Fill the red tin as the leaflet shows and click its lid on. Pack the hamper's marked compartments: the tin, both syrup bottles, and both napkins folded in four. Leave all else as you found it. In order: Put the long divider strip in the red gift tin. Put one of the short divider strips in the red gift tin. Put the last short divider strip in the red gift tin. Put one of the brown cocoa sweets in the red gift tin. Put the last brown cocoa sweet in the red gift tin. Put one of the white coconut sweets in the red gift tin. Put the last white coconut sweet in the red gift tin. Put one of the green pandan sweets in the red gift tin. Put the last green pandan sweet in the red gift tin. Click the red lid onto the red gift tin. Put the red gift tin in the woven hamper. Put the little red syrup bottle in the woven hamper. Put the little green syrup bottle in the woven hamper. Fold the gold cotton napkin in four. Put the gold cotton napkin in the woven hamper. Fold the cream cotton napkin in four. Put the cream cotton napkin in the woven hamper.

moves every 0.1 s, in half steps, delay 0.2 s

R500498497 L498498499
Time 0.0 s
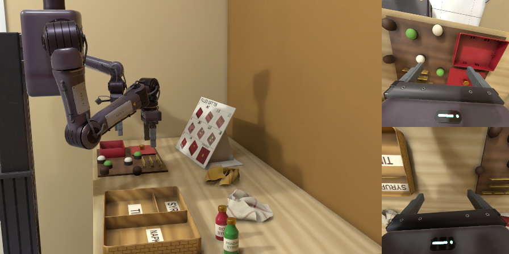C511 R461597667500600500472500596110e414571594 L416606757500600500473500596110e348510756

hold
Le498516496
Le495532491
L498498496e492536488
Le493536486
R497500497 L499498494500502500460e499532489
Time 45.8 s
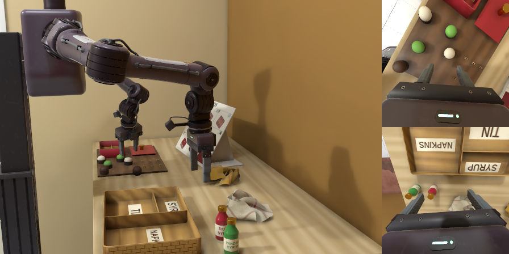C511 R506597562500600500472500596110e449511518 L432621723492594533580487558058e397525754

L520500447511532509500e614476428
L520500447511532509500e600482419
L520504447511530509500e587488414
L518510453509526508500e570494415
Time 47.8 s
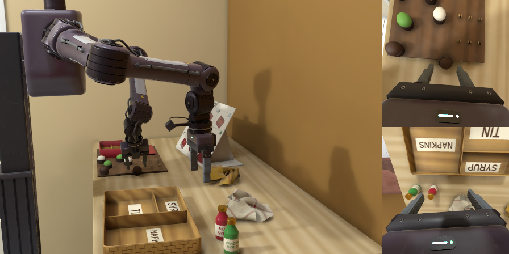C511 R506597561500600500472500596110e449511518 L443630699498587549598492519058e441519718

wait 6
L497502503
L496508507
L498514512
L499518514
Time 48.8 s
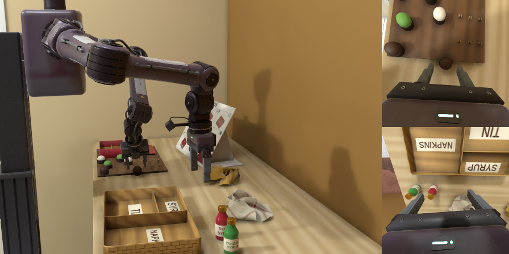C511 R506597561500600500472500596110e449511518 L443631699498587549598492519058e441519718

L497518516
L497518513
L498514509
L496510507
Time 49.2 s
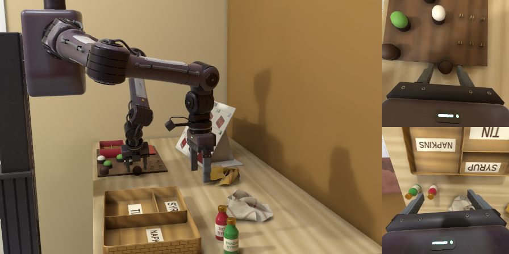C511 R506597561500600500472500596110e449511518 L443634702498587549598492519058e440521719

hold
hold
hold
L499500502500500500497
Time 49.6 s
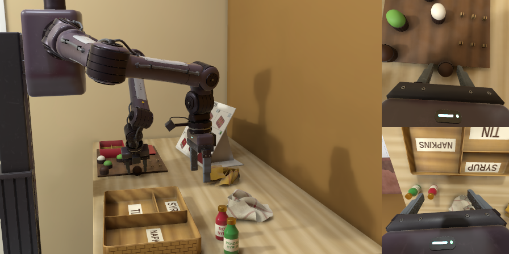C511 R506597561500600500472500596110e449511518 L443636703498587549598492519058e440522719

L499500502500500500496
hold
hold
hold
L497498500500500500497
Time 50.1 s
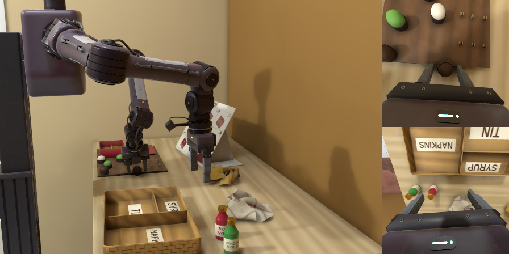C511 R506597561500600500472500596110e449511518 L443636703498587549598492519054e440522719

hold
L499500502500500500497
L499500502
L497500500500500500497
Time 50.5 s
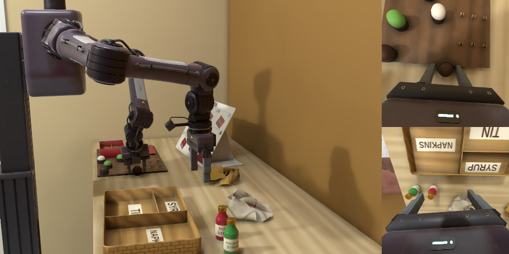C511 R506597561500600500472500596110e449511518 L443636703498587549598492519048e440522719

L497498500
L499498502500500500497
hold
L499500502498500499497
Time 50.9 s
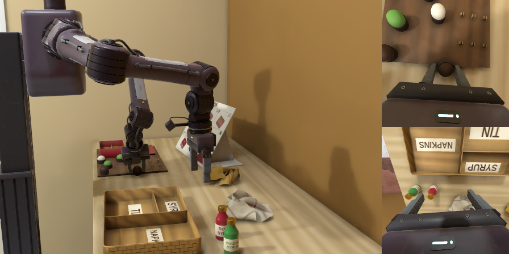C511 R506597561500600500472500596110e449511518 L443636703498587549598492519042e440522719

hold
L497500500500500500497
hold
hold
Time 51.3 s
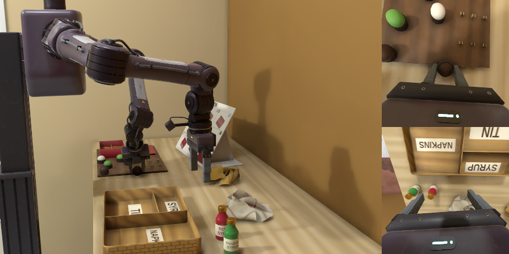C511 R506597561500600500472500596110e449511518 L443636703498587549598492519039e440522719

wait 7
L497490500
L497480500
L499468502
L494460508498498499500
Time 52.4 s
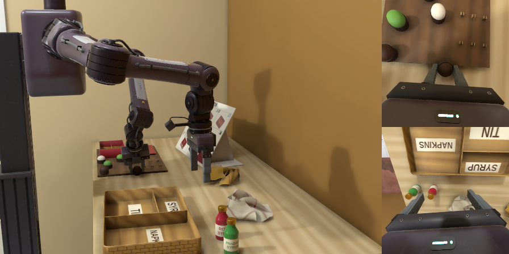C511 R506597561500600500472500596110e449511518 L443636703498587549598492519039e440522719

L481458529493488496500e484458551
L471460551487476494500
L465464562484472492500
L462466565482472490500
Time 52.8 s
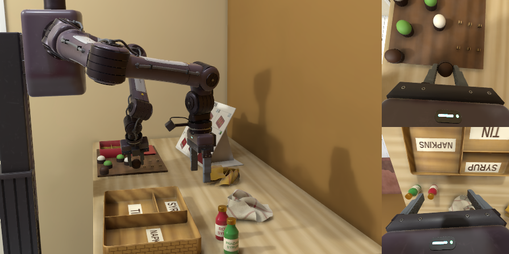C511 R506597561500600500472500596110e449511518 L441628705497589546597491522039e438515725

L461468566481470492500e386466603
L464472566481472492500e361484593
L466480570485476493500e352498575
L465486580491482495500e360500553
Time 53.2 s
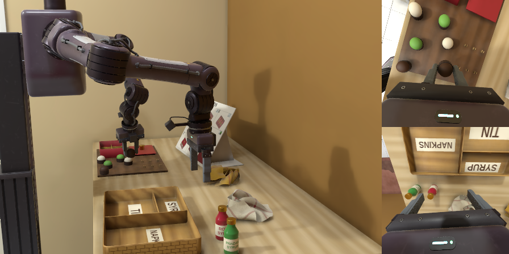C511 R506597562500600500472500596110e449511518 L433619721494595531588490547039e411505753

L467494584493486496500
L471498580493486496500
L474500579493486496500
L471500580493488496500
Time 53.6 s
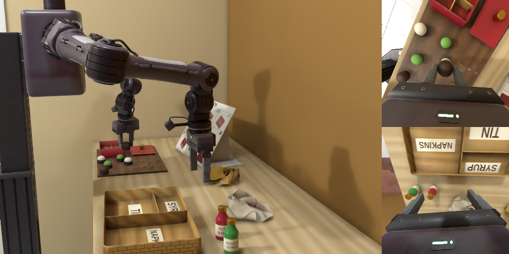C511 R506597562500600500472500596110e449511518 L426617738494597523580491559039e384504762

L469500581491488495500
L471498582492486494500
L472498581494486495500
L472500578493488496500
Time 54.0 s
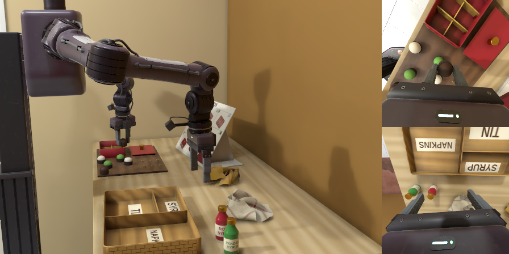C511 R506597562500600500472500596110e449511518 L421617753495598516575493566039e370502762

L472500578493488496500
L471498580493488496500
L471498580493486496500
L472498578493486496500
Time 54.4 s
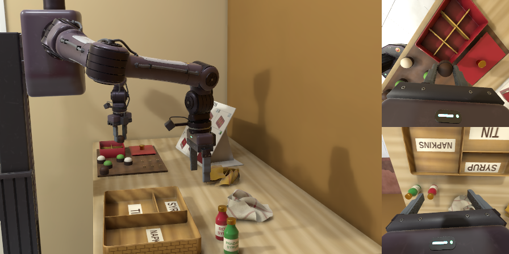C511 R506597562500600500472500596110e449511518 L415617771497599510568495573039e360501760

L472498578493488496500
L473500576493488496500
L477508566495488496500
L482516550497492497500
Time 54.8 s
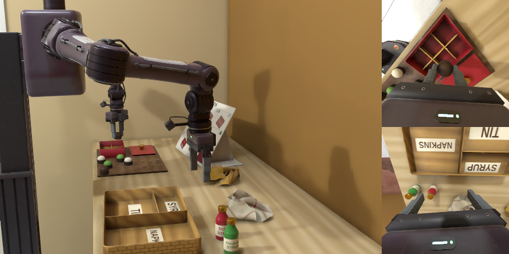C511 R506597562500600500472500596110e449511518 L409617788498600504560498580039e358500760

L488518527498496499500
L496518507
hold
hold
